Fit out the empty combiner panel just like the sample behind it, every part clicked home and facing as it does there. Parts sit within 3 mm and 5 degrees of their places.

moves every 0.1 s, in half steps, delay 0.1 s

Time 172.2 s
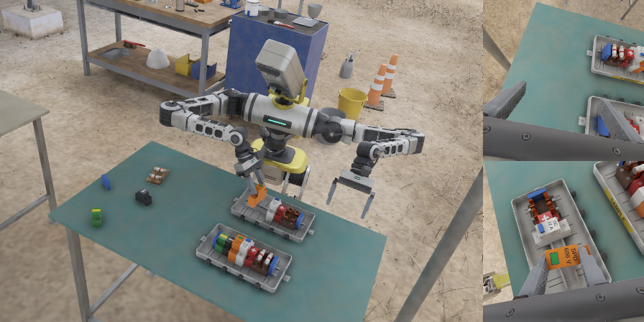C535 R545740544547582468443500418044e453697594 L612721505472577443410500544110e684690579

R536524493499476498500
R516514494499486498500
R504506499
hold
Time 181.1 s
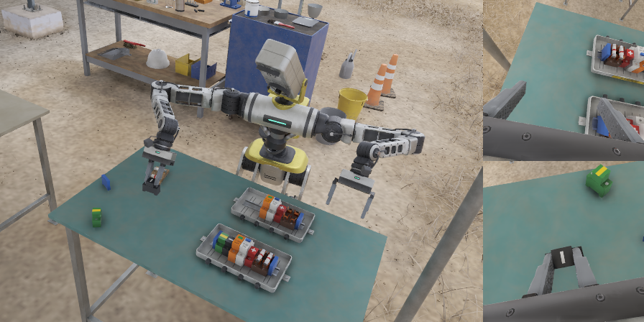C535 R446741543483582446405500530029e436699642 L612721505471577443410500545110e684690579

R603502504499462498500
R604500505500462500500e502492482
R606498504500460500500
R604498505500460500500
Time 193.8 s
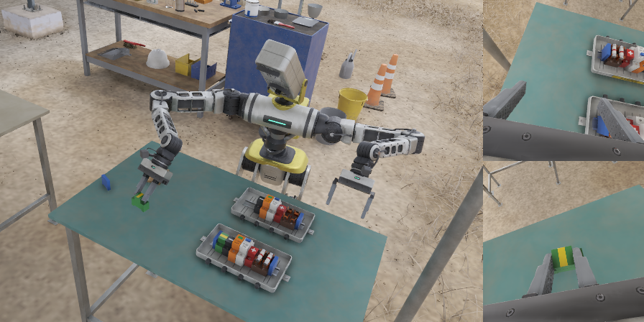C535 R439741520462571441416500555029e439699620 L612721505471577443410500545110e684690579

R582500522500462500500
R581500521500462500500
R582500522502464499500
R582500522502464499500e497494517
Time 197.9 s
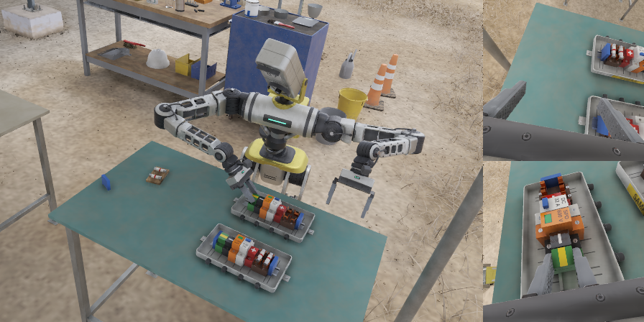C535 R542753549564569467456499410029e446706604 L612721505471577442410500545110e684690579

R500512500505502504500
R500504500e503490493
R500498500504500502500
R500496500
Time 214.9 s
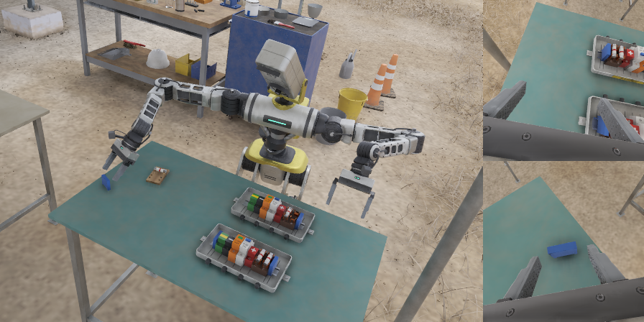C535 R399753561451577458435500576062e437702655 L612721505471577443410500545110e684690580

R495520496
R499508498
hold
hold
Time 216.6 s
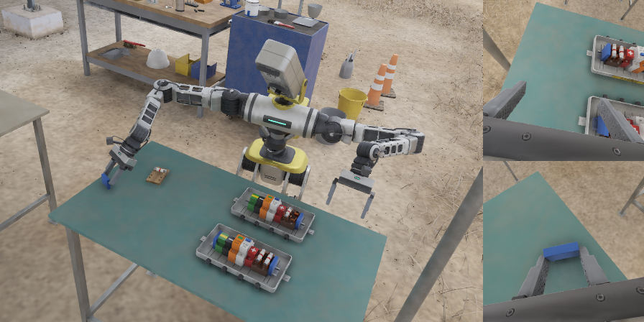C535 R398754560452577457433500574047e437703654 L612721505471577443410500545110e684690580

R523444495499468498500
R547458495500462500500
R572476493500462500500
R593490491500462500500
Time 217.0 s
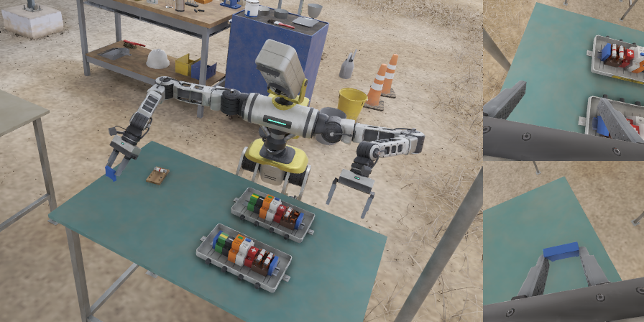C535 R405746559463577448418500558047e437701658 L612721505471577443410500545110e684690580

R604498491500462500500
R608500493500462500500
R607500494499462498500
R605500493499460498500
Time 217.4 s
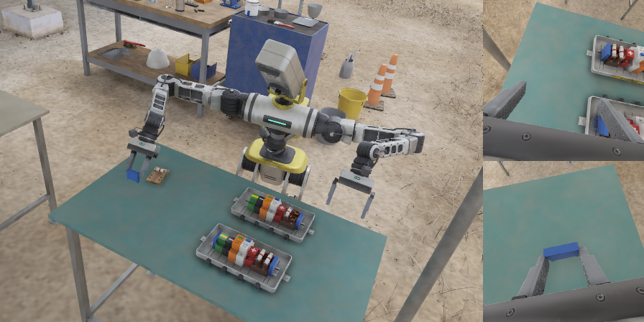C535 R427745557478577440406500533047e439701662 L612721505471577443410500545110e684690580

R607500491502460499500
R608502493502462499500
R608502496500462500500
R608500496499462498500
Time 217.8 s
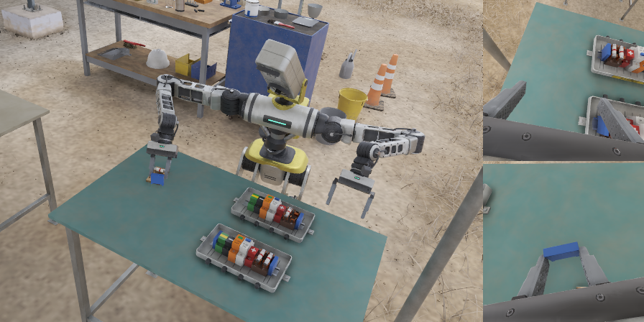C535 R450745556497577436400500505047e438701662 L612721505471577443410500545110e684690580

R607498494499462498500
R607500494500462500500
R606500497500462500500
R607500499502462499500e492500452 Le500502500
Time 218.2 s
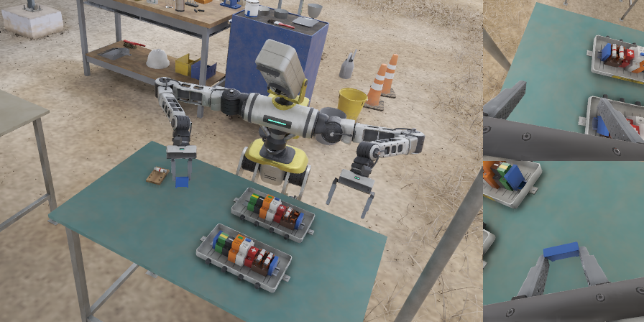C535 R473745555515577438403500477047e437702657 L612721505471577443410500544110e684690580

R606498497501462497500e492498445
R606498497499460498500e496500436
R607502499500460500500
R607500499500462500500
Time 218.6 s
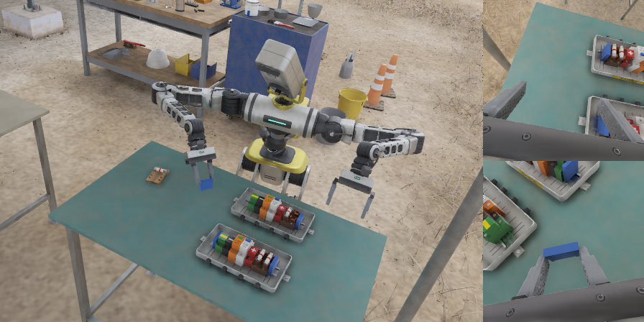C535 R496745555532577445413501450047e436702645 L612721505471577443410500545110e684690579

R605498500500462500500
R603500499499462498500
R599504497499462498500
R588512495500462500500e519508420
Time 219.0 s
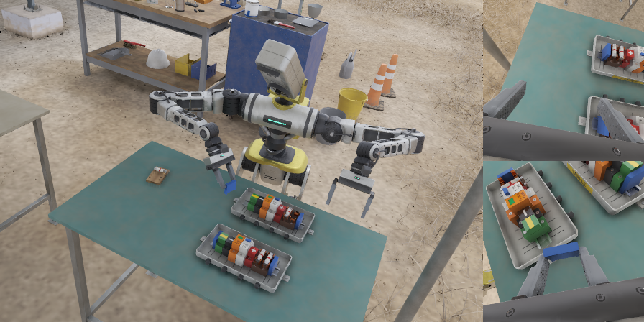C535 R518745554547577456431500428047e437704627 L612721505471577443410500544110e684690580

R572520493500464500500e523506430
R553526493499468498500
R536524493499474498500
R517516496500484500500
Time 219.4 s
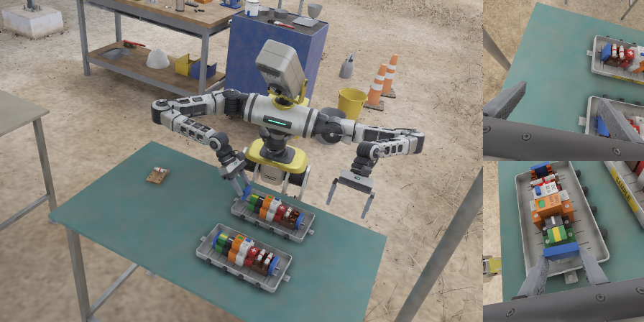C535 R532750553556576469451500413047e442706612 L612721505471577443410500544110e684690580

hold
R500500500
hold
R502500499
R506508498
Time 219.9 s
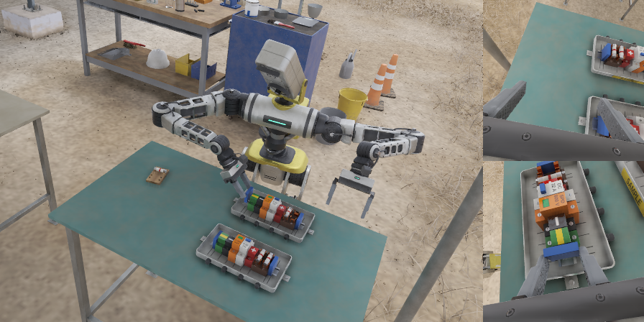C535 R534751553558577471455500411047e443707610 L612721505471577443410500545110e684690580

R509518496
R506522498
R502520499
R500520500
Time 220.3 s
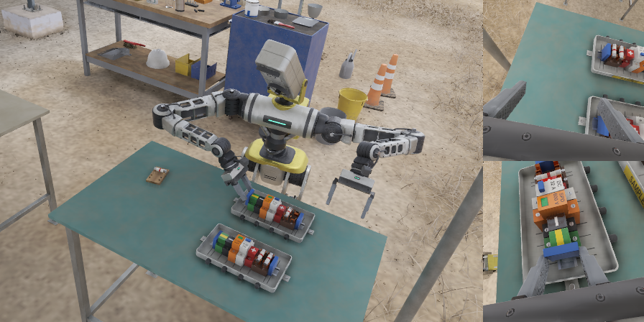C535 R535754552558577471455500411047e444709608 L612721505471577443410500545110e684690580

R500520500
R500518500
R498520501501500502500
R498528501502500503500
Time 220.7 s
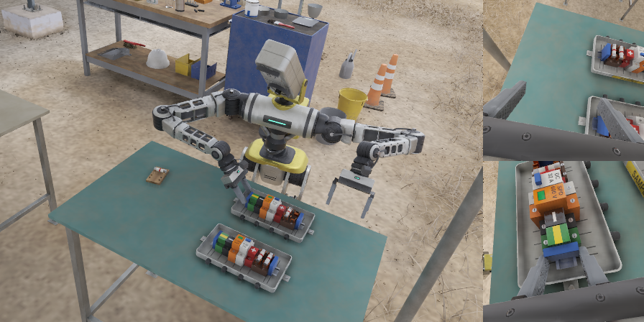C535 R535757552558576471455500411047e444710609 L612721505471577442410500545110e684690580

R500532500
R498534501
hold
hold
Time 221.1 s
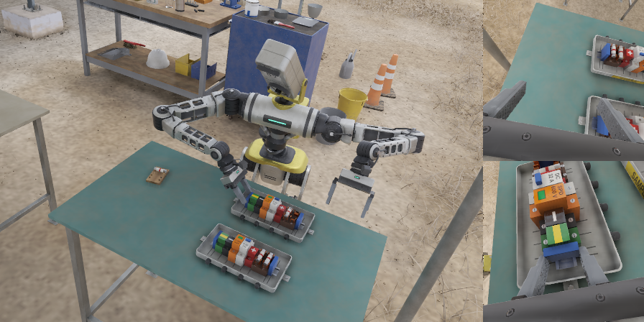C535 R535757552559575470455499411047e444711609 L612721505471577442410500545110e684690579

hold
R498522501
R500510500
R500502500503500505500
R500496500
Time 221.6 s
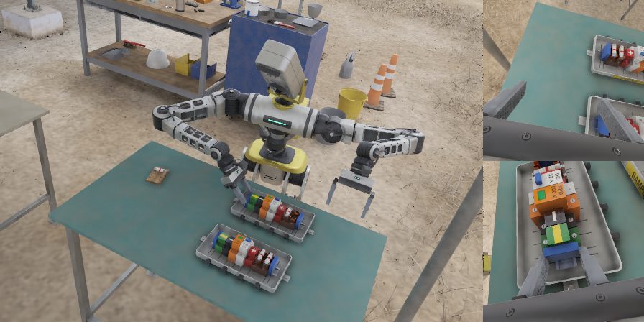C535 R535757552559575470455500411047e444711609 L612721505471577443410500545110e684690580

R500494500
hold
R500494500503500501500
hold
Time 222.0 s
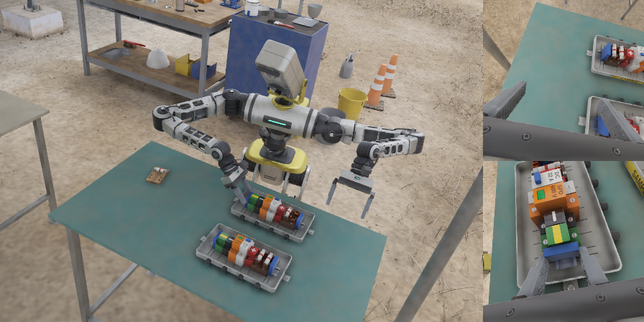C535 R535757552558576471455500411047e444711609 L612721505471577443410500545110e684690580

hold
R500494500500500500511
hold
R499496503502500499500
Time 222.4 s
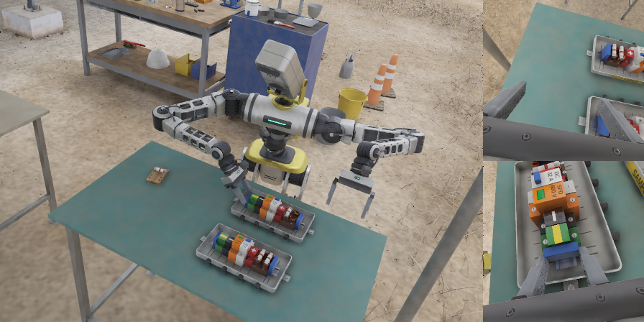C535 R535757552557577471455499411052e444710608 L612721505471577443410500545110e684690580

hold
hold
hold
R500502500
hold
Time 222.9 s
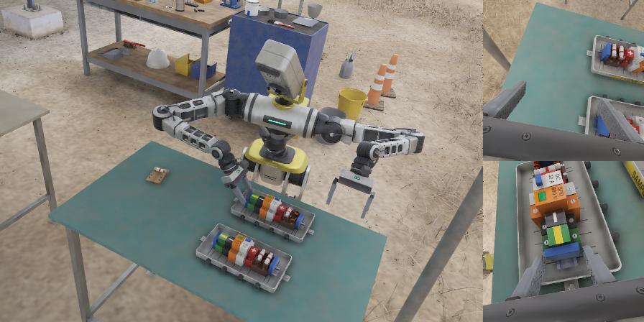C535 R535756552558577471455500411058e444710608 L612721505471577443410500545110e684690580

R492492503
R482476509
R470454513500506500500e480472535
R464434514500516500500e480460539
R456432513500526500500
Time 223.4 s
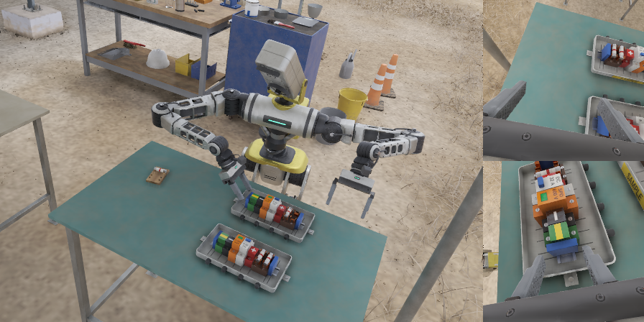C535 R531751554557577470454500411058e442707612 L612721505471577443410500545110e684690580

R443448509501532502500
R426466504501536502517
R408484503501536502500
R395496505503536501500
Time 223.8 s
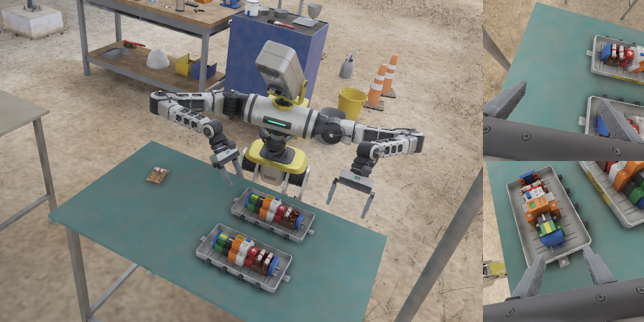C535 R519740556549577459435500424063e438701625 L612721505471577443410500545110e684690580

R390500508504536502500e491492592
R389502514504536502500
R391502520502536503500
R394504532504536502500
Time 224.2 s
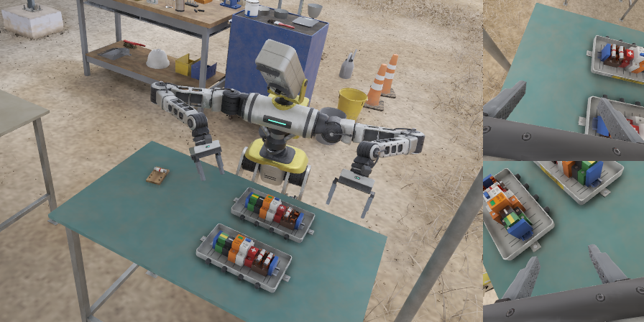C535 R496739557535578449417501444075e436700644 L612721505471577442410500545110e684690579

R399502543504536502500
R404500554504536502500
R409500562503534501500
R415500568503534501500
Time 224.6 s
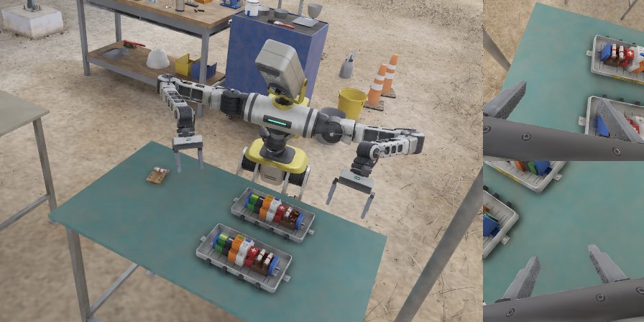C535 R475739566520580443405501468075e439700665 L612721505471577443410500545110e684690579

R420502575504534502500e549502595
R425504576504534502500e552506586
R429510574503534501500e555506576
R438524558503534501500
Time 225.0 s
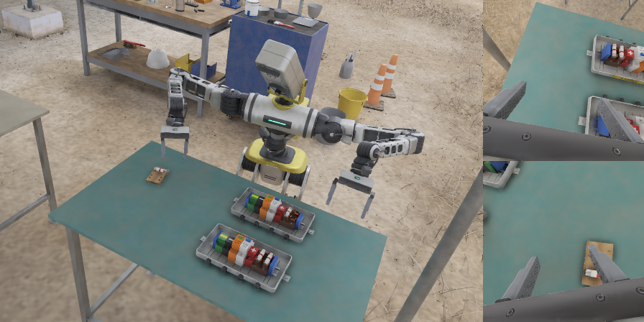C535 R455740584503581442400500496075e453701689 L612721505471577443410500545110e684690580

R449542536503536501500
R464550514503534501500
R478550500500526500500
R489536495500516500500
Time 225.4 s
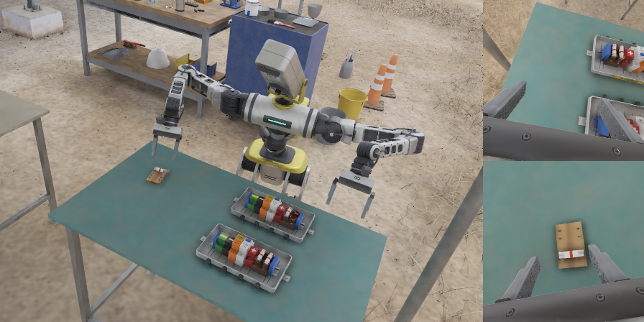C535 R446748590489582444402500520075e456699693 L612721505471577443410500545110e684690580

R497516495500508500500
hold
R500500500
hold
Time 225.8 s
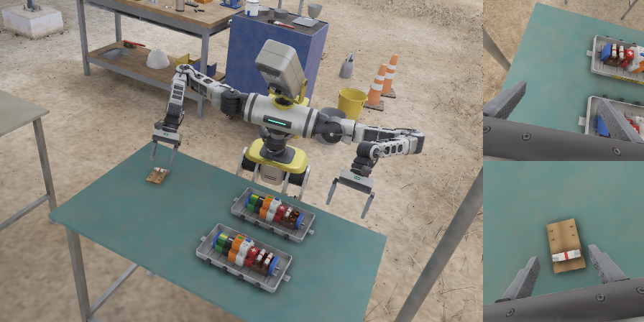C535 R445752590486582445403501526075e455699692 L612721505471577443410500545110e684690580

R500502500503500501500
R498508497506500498500
R497518492512500497500
R496528491517500496500
R497530488514500496490
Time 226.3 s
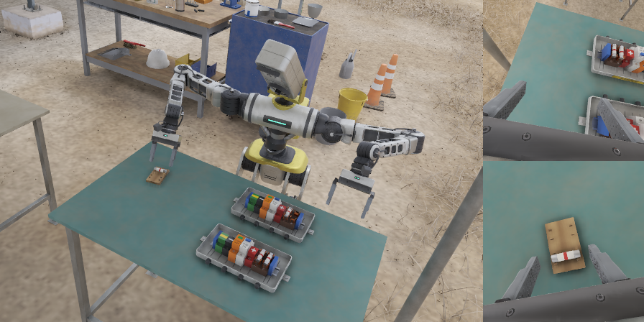C535 R444754589487585449403500526075e452699689 L612721505471577443410500545110e684690580

R497528492
R498520497
hold
hold
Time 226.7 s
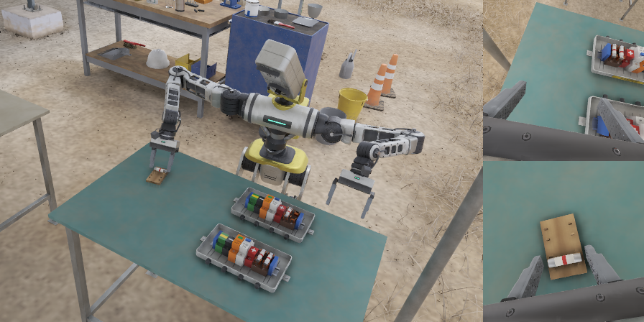C535 R444759587488588454403501526065e449699684 L612721505471577443410500545110e684690580

hold
R500500500501500502460
R500500500501500502460
R502500499500500500460
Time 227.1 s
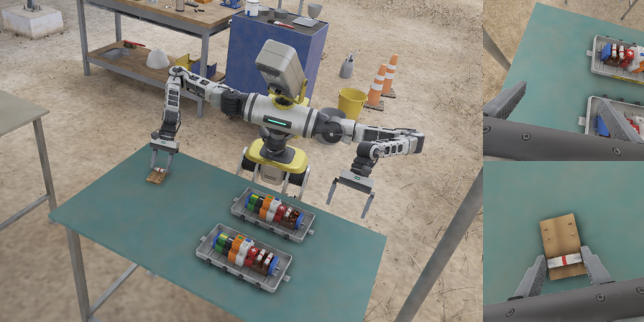C535 R444760587488588454403500526050e448699683 L612721505471577443410500545110e684690580

R502500499500500500490
R500500500500500500490
R500500500500500500490
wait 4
R500476500500496500500
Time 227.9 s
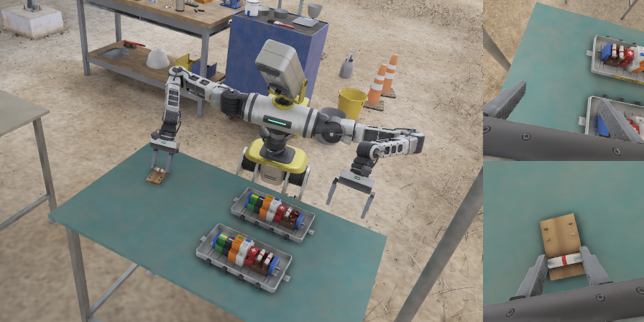C535 R444760587488588454403500526050e448699683 L612721505471577443410500545110e684690580

R502448499500492500500e506508508
R503420498500484500500e507510507
R513404494500476500500e497510499
R543414481499472498500
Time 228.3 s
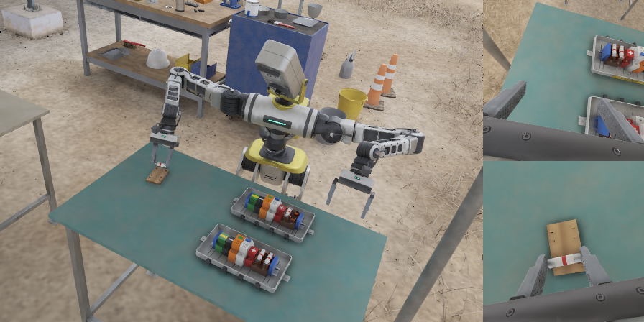C535 R444750587491588453402500520050e449700684 L612721505471577443410500545110e684690580

R573438466497470499500
R596468456498472501500
R603488453497474499500
R606498454497476499500
